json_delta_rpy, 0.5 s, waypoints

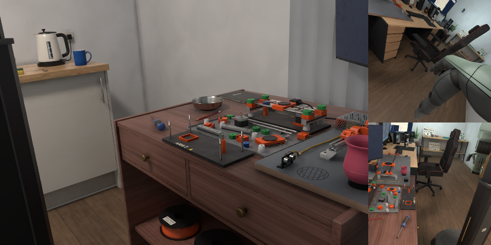R 589 -405 259, 0 0 -100, 100 0 0, 115, tips 19 -13 148, 27 125 149, 5 126 150, -16 126 145. Base. Camera 917 -371 412, -59 75 -30, 80 60 -6

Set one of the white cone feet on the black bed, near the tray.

{"arm": {"position": {"x": 0.0, "y": 0.1, "z": 0.1}}, "base": {"forward": 126.1, "left": 0.0, "turn_left": 0.0}}
